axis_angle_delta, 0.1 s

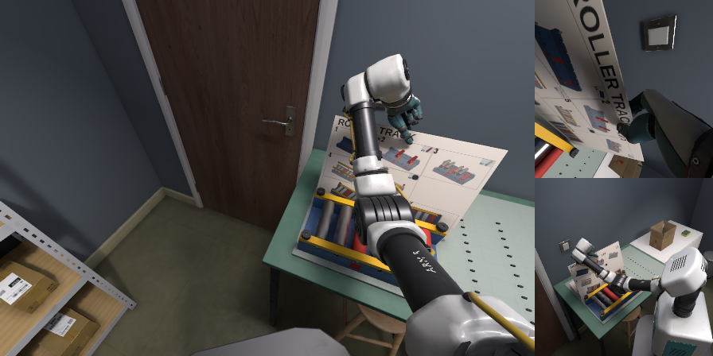R 500 -512 286, -49 -44 -75, 81 -54 -22, 0, tips 15 40 123, 22 53 125, 6 53 124, -10 43 55, -22 42 51. Base. Camera 72 -22 653, 69 -14 -71, -20 -98 0

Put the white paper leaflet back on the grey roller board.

position: 1.9 -1.1 -0.6; rotation: -0.72 -0.70 0.00 1.7; thumb: 0.0 2.1 -1.0; index: -0.2 -1.1 -0.5; middle: 0.0 -0.8 -0.4; ring: 0.0 0.0 0.0; little: 0.0 0.0 0.0
base: 0.0 0.0 0.0
